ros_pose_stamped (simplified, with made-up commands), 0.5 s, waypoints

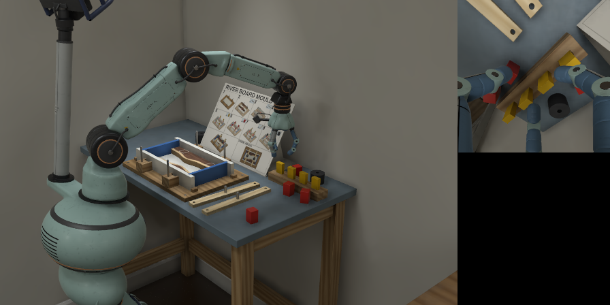R 557 -207 146, -3 0 -100, 98 19 -3, 55, tips 0 -36 146, 30 17 147, -31 18 147. Base. Camera -872 -1570 931, 61 70 -37, 75 -66 0
pose: {position: {x: 0.5569, y: -0.2066, z: 0.1464}, orientation: {x: -0.634, y: -0.773, z: 0.011, w: 0.010}}
gripper: {position: 0.0550}
thumb: {thumb_x: 0.0000, thumb_y: -0.0361, thumb_z: 0.1463}
index: {index_x: 0.0303, index_y: 0.0175, index_z: 0.1467}
middle: {middle_x: -0.0306, middle_y: 0.0178, middle_z: 0.1468}
base: {forward: 0.0000, left: 0.0000, turn_left: 0.000}

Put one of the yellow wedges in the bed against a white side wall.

pose: {position: {x: 0.5573, y: -0.2066, z: 0.1464}, orientation: {x: -0.634, y: -0.773, z: 0.011, w: 0.010}}
thumb: {thumb_x: 0.0000, thumb_y: -0.0362, thumb_z: 0.1463}
index: {index_x: 0.0301, index_y: 0.0178, index_z: 0.1463}
middle: {middle_x: -0.0309, middle_y: 0.0179, middle_z: 0.1469}
base: {forward: -0.0030, left: -0.0222, turn_left: 0.000}
